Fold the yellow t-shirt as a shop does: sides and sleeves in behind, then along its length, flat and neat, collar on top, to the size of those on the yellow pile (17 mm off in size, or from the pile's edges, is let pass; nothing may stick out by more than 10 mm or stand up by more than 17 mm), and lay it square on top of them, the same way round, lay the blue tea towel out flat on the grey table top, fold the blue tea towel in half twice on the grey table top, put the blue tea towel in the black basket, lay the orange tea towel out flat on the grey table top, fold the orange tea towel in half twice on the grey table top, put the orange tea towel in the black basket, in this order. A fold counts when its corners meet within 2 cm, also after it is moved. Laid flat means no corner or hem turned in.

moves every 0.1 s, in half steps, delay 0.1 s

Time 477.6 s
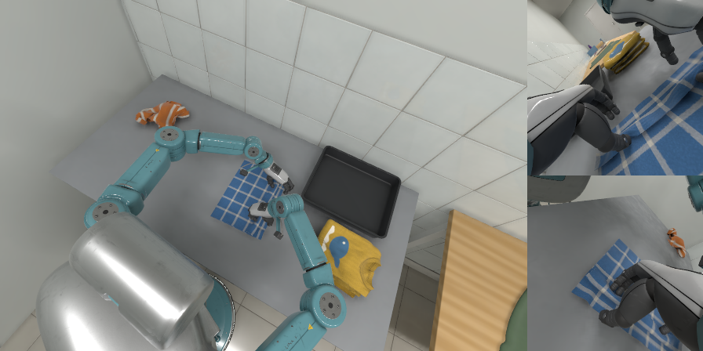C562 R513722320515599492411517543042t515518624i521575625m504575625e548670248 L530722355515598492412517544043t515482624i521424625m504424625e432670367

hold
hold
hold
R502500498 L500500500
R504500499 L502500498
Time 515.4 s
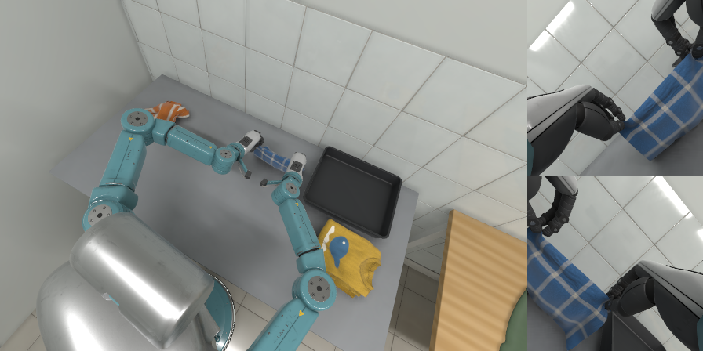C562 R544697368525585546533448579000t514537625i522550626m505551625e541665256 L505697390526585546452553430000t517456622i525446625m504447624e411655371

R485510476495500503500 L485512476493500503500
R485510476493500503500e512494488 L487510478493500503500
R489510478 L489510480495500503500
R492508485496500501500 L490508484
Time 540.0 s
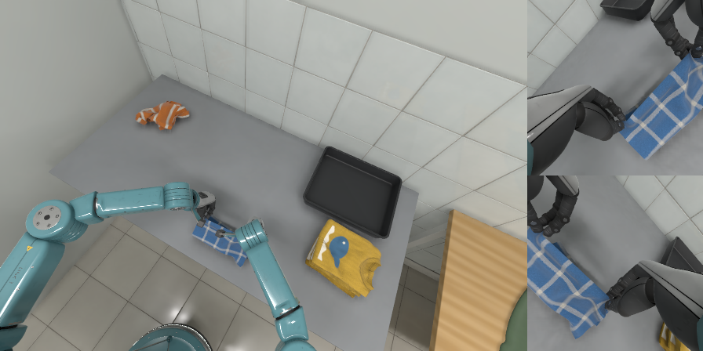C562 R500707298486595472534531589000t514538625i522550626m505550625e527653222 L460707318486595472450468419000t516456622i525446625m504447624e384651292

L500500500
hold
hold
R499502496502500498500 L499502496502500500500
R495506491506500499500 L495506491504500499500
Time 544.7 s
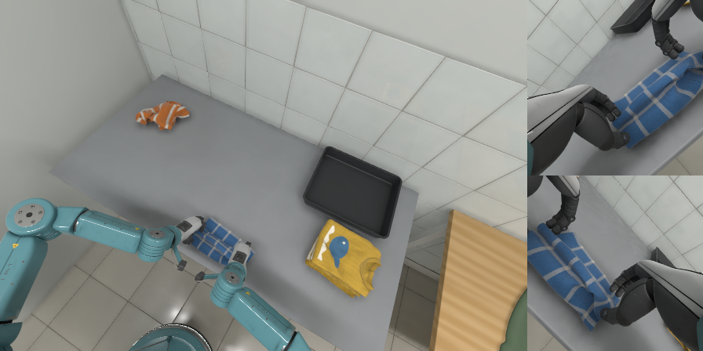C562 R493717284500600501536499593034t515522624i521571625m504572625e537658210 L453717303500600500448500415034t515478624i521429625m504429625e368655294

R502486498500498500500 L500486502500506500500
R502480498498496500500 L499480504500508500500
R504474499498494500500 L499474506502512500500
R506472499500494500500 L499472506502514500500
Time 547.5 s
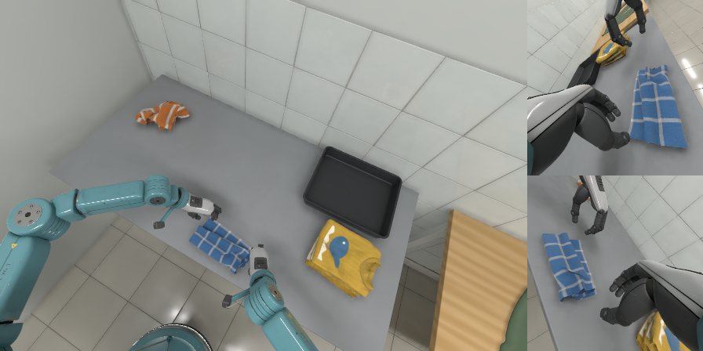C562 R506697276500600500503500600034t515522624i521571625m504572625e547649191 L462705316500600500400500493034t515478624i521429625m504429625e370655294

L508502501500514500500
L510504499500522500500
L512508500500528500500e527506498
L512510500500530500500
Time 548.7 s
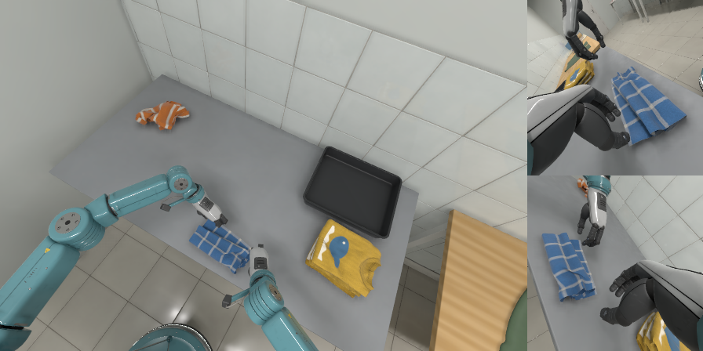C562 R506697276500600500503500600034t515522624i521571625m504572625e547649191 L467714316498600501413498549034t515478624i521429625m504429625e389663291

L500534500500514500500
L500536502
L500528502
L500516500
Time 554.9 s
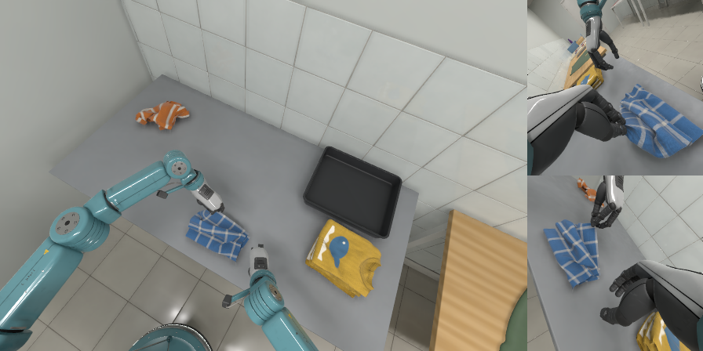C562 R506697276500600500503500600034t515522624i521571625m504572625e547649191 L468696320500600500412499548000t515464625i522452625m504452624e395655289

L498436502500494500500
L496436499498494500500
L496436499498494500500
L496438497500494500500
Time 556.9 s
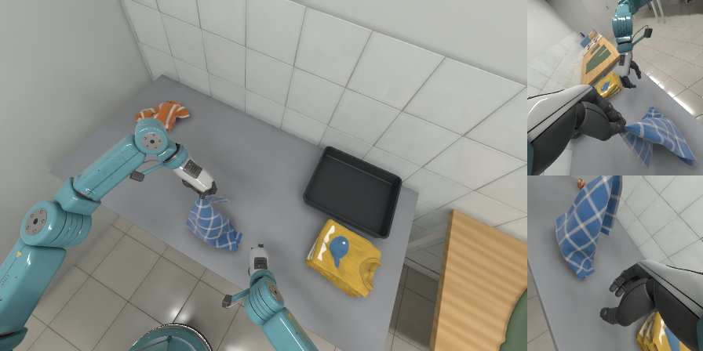C562 R506697276500600500503500600034t515522624i521571625m504572625e547649191 L466661318500600500407500537000t513459624i522453625m504453624e395636286

hold
hold
hold
hold
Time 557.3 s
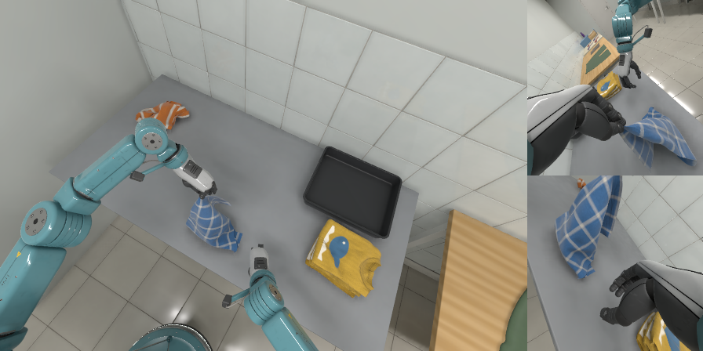C562 R506697276500600500503500600034t515522624i521571625m504572625e547649191 L466661318500600500407500537000t513459624i522453625m504453624e395636286

hold
hold
hold
hold
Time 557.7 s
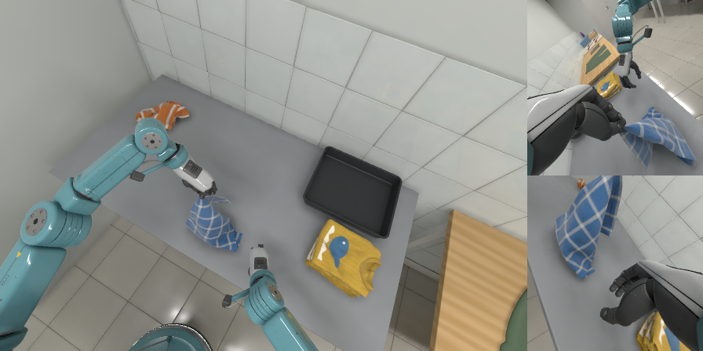C562 R506697276500600500503500600034t515522624i521571625m504572625e547649191 L466661318500600500407500537000t513459624i522453625m504453624e395636286

hold
hold
hold
hold
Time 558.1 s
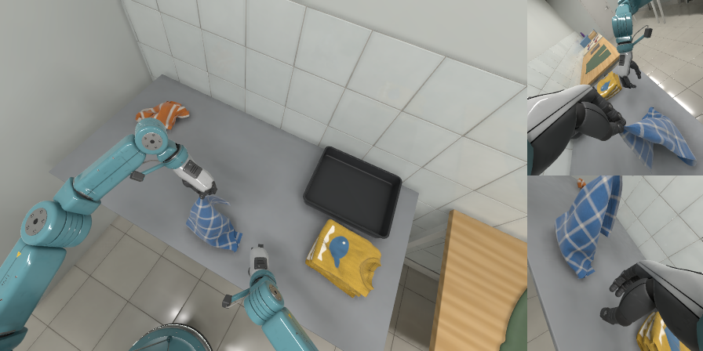C562 R506697276500600500503500600034t515522624i521571625m504572625e547649191 L466661318500600500407500537000t513459624i522453625m504453624e395636286

hold
hold
hold
hold
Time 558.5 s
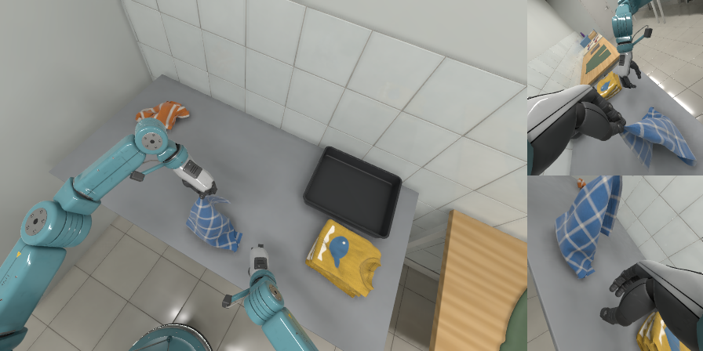C562 R506697276500600500503500600034t515522624i521571625m504572625e547649191 L466661318500600500407500537000t513459624i522453625m504453624e395636286

hold
hold
hold
hold
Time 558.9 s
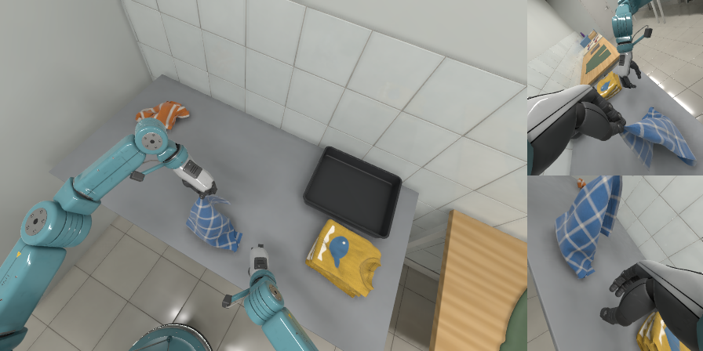C562 R506697276500600500503500600034t515522624i521571625m504572625e547649191 L466661318500600500407500537000t513459624i522453625m504453624e395636286

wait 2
L500496500
L498490498500498500500
L495476495500494500500
L491464495500492500500
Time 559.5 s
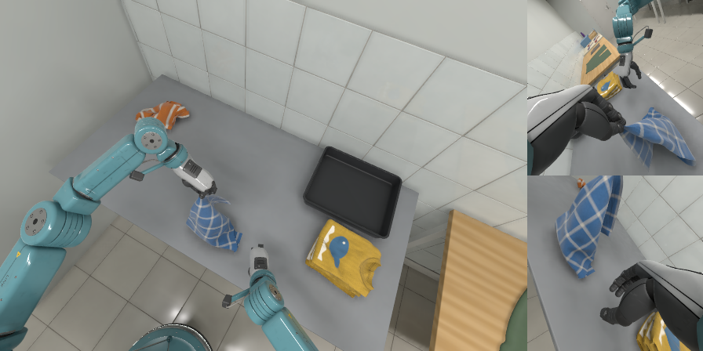C562 R506697276500600500503500600034t515522624i521571625m504572625e547649191 L466660318500600500407500536000t513459623i522453625m504453624e395636286

L487458492500492500500e478472497
L483458489500490500500
L479470489500490500500
L475484488500490500500
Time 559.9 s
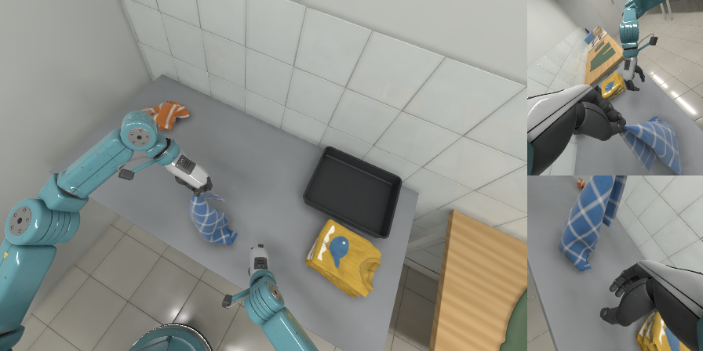C562 R506697276500600500503500600034t515522624i521571625m504572625e547649191 L463651316500600500405500530000t513458623i522453625m504453624e391631286

L471490490500490500500
L468492487498490500500
L464494487498490500500
L459496488500488500500
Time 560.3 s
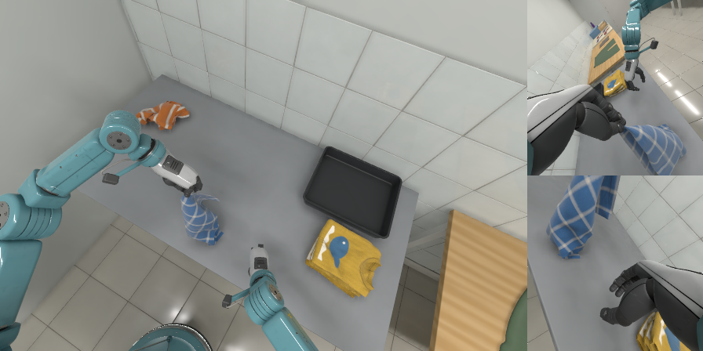C562 R506697276500600500503500600034t515522624i521571625m504572625e547649191 L457649314500600500403500523000t513458623i522453625m504453624e380631289

L455496487500490500500
L451496487500490500500
L447498488500490500500
L443498488498490500500
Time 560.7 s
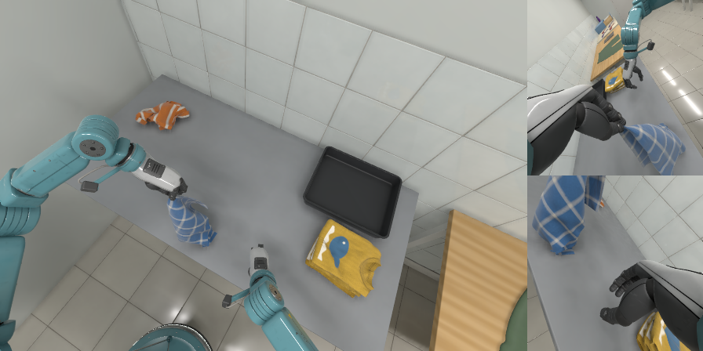C562 R506697276500600500503500600034t515522624i521571625m504572625e547649191 L448648311500600500401500515000t513458623i522453625m504453624e368632290

L439498487498490500500
L439498487500490500500e434504492
L443498488500492500500e441502487
L451498489498494502500e453504489
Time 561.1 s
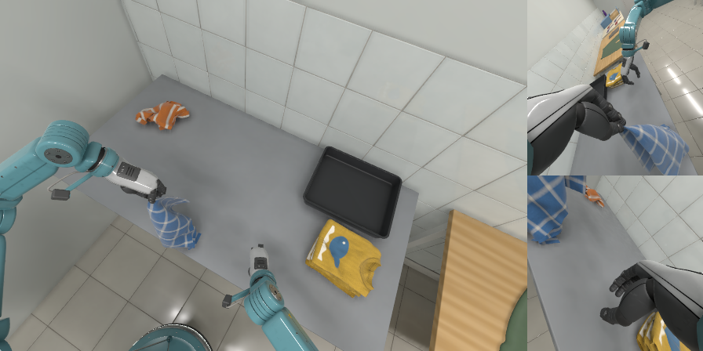C562 R506697276500600500503500600034t515522624i521571625m504572625e547649191 L435647308500600500400500507000t513458623i522453625m504453624e354633289

L467500493498494502500e467504491
L482498495
L492500497
L498500500
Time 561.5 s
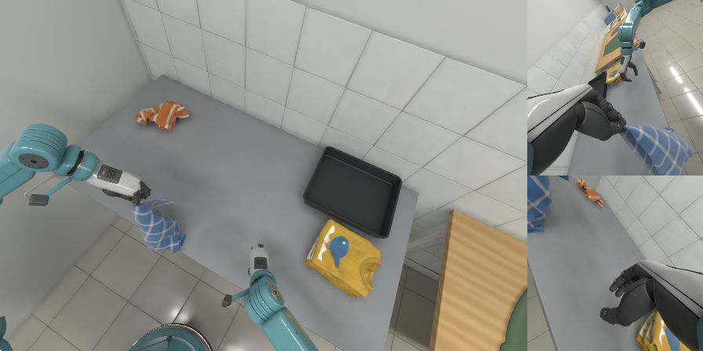C562 R506697276500600500503500600034t515522624i521571625m504572625e547649191 L428647307500600500400500504000t513458623i522453625m504453624e346634287

hold
hold
hold
B500500499
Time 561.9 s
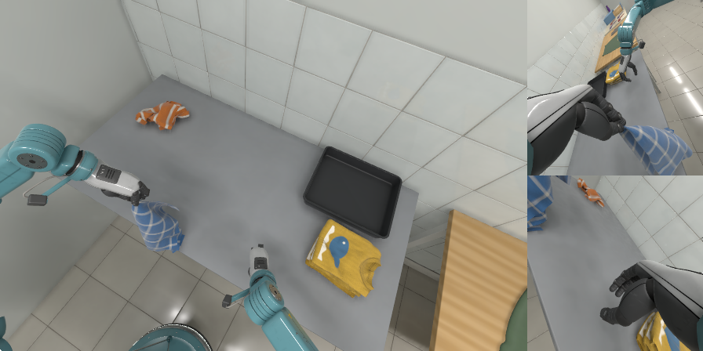C562 R506697276500600500503500600034t515522624i521571625m504572625e547649191 L427647306500600499400500504000t513458623i522453625m504453624e346634287

B503501490
B509503476
B515505460
Lt506474488 B520507447
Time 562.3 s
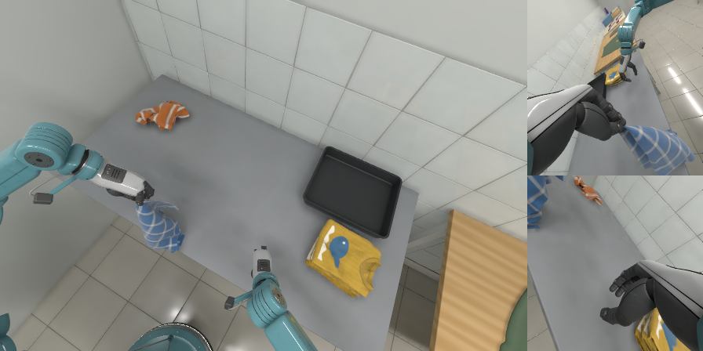C562 R510697274500600500506500600034t515522624i521571625m504572625e548649188 L432647307500600500400500507000t513458623i522453625m504453624e350634291

B523508438
B525508433
B525508432
B523508436
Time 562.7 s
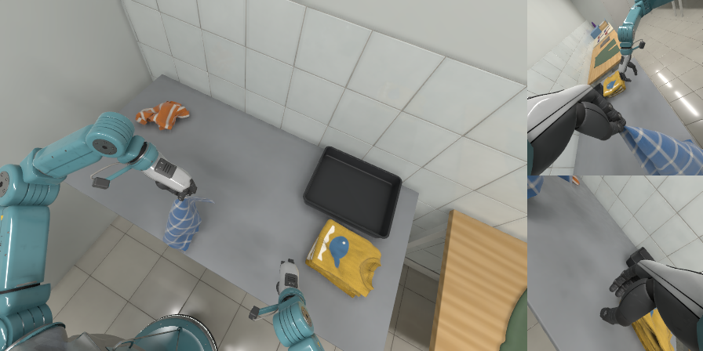C562 R530697264500600500524500597034t515522624i521571625m504572625e551649172 L459647311500600499403500525000t512458623i522453624m504452624e376634310

B520507443
L498498500502500498500 B517506454
B512504468
B506502484
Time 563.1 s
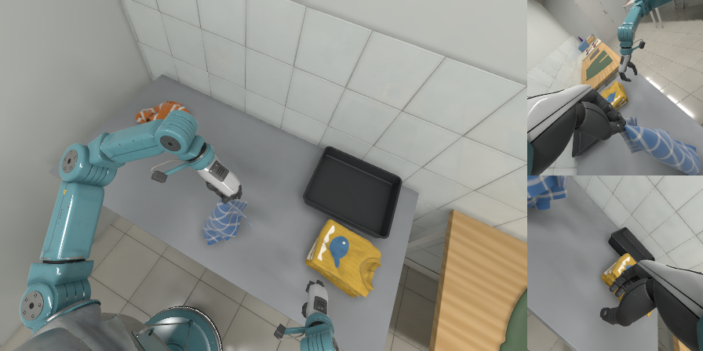C562 R547697251500600500541500591034t515522624i521571625m504572625e552649157 L486647310500600500409500542000t512457623i522454624m504452624e403634323

hold
hold
hold
hold
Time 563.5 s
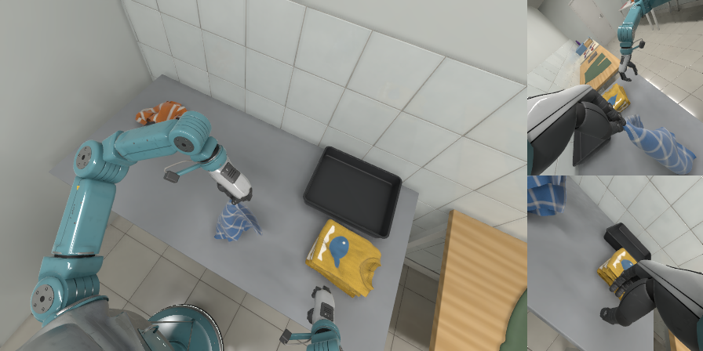C562 R549697249500600500543500590034t515522624i521571625m504572625e552649155 L490647309500600500410500544000t512457623i522454624m504452625e408634325

hold
hold
hold
hold
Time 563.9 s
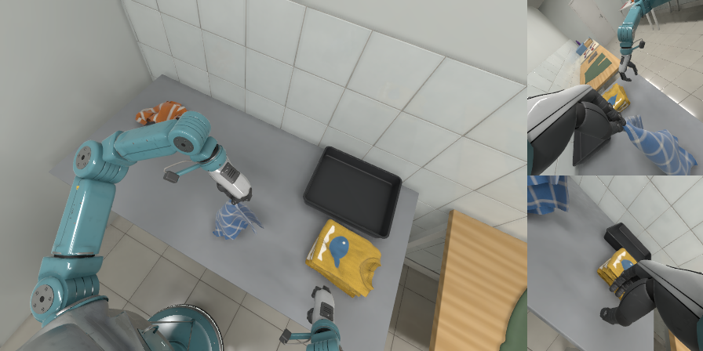C562 R549697249500600500543500590034t515522624i521571625m504572625e552649155 L490647309500600500410500544000t512457623i522454624m504452625e408634325

hold
hold
hold
hold
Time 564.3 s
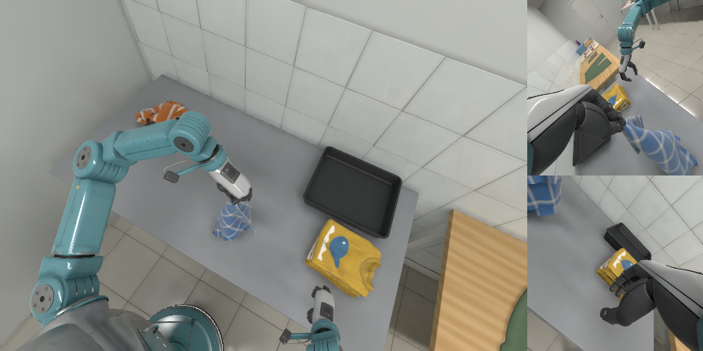C562 R549697249500600500543500590034t515522624i521571625m504572625e552649155 L490647309500600500410500544000t512457623i522454624m504452625e408634325

hold
hold
hold
hold
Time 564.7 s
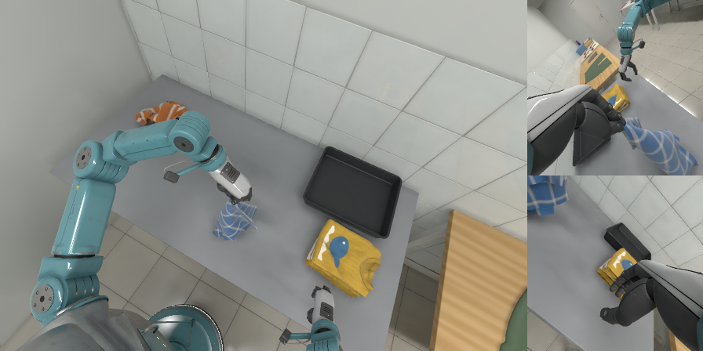C562 R549697249500600500543500590034t515522624i521571625m504572625e552649155 L490647309500600500410500544000t512457623i522454624m504452625e408634325

hold
hold
hold
hold
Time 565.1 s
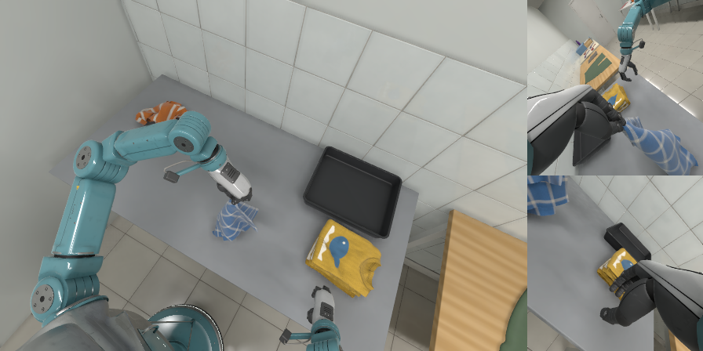C562 R549697249500600500543500590034t515522624i521571625m504572625e552649155 L490647309500600500410500544000t512457623i522454624m504452625e408634325

hold
hold
hold
hold
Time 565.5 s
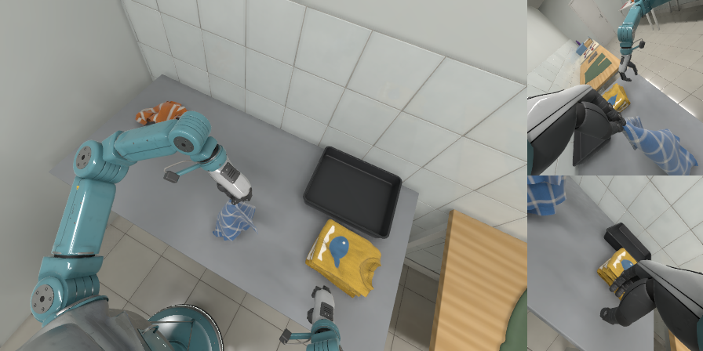C562 R549697249500600500543500590034t515522624i521571625m504572625e552649155 L490647309500600500410500544000t512457623i522454624m504452625e408634325

hold
hold
hold
hold
